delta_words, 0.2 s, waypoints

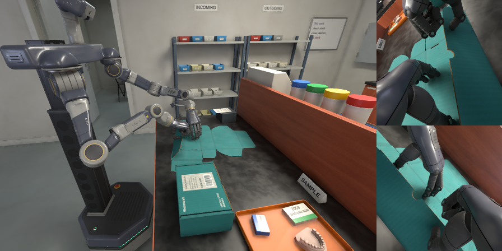R -34 466 806, 16 98 6, 92 -17 36, 5, tips 18 22 107, 21 42 63, 6 44 75, -10 40 67, -21 39 60. L 11 501 915, 1 100 -1, -26 1 96, 92, tips 16 6 124, 21 -98 126, 4 -104 124, -12 -100 122, -28 -99 105. Base. Camera 1337, -1 44 90, 100 2 0

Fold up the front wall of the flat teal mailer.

R right 20 down 16 tipaway 0 close 2t499501499i500500500m500500499r500500500l500500500 L left 2 down 16 away 2 tipaway 1 tipleft 1 close 15t499488502i500504501m501504501r500500500l500499500 B500500500
